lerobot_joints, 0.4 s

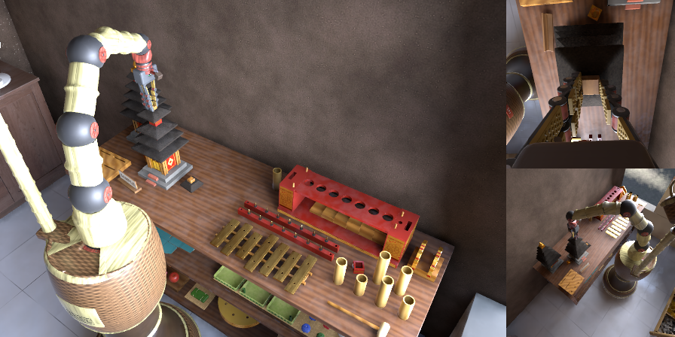R joints -14 13 23 81 0 62 -63, 620 147 397, 0 0 -100, 98 -22 0, 25. Torso joints 244. Base. Camera -657 -854 1422, 68 29 -67, 37 -93 -2
{"j1.pos": -13.9, "j2.pos": 12.8, "j3.pos": 23.1, "j4.pos": 81.3, "j5.pos": -0.1, "j6.pos": 62.5, "j7.pos": -63.3, "grip.pos": 19, "t1.pos": 244.3, "forward.pos": 0.0, "left.pos": 0.0, "turn_left.pos": 0.0}

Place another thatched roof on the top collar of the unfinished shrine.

{"j1.pos": -14.0, "j2.pos": 12.8, "j3.pos": 23.7, "j4.pos": 81.8, "j5.pos": -0.1, "j6.pos": 61.2, "j7.pos": -63.3, "grip.pos": 13, "t1.pos": 244.4, "forward.pos": 0.1, "left.pos": 0.0, "turn_left.pos": 0.0}
